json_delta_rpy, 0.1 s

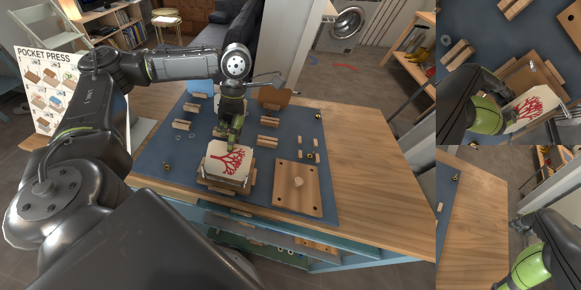R 457 -158 296, 0 0 -100, 100 0 0, 96, tips 15 -12 123, 21 106 124, 4 106 125, -13 107 122, -28 104 102. L 345 205 105, -69 -28 -66, -62 -23 75, 0, tips 15 -39 124, 24 -54 125, 7 -54 125, -10 -43 56, -22 -41 51. Base. Head 38 50. Camera 83 48 484, 50 39 -77, 61 -79 0

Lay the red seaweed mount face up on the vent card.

{"left": {"position": {"x": -1.2, "y": -0.6, "z": -1.7}}}
